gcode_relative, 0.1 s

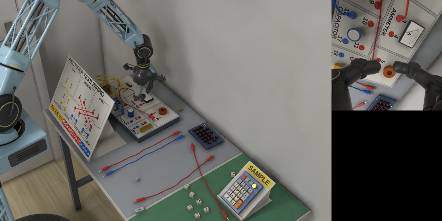R 720 22 126, 7 6 -100, 92 37 9, 20, tips 0 -23 158, 30 125 157, 0 20 160, -30 124 157. Base. Camera -204 -1207 1358, 49 58 -65, 76 -64 1

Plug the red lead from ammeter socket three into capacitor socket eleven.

G91 G1 X-0.7 Y-2.2 Z-0.3 A-1.4 B-0.6 C-0.7 S19.2
